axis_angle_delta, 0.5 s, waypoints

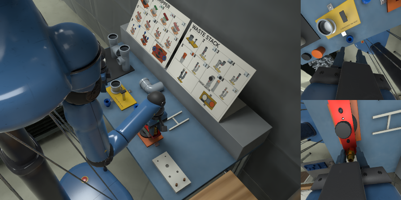R 397 -177 110, 0 0 -100, 98 -19 0, 34. L 368 173 161, 0 0 -100, -71 -71 0, 39. Base. Camera -120 -689 1204, 44 47 -77, 72 -69 0

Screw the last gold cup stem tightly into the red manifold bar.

right position: 0.0 0.1 -0.1; rotation: 0.00 0.00 1.00 68.2; gripper: 0.7
base: 0.0 0.0 0.0
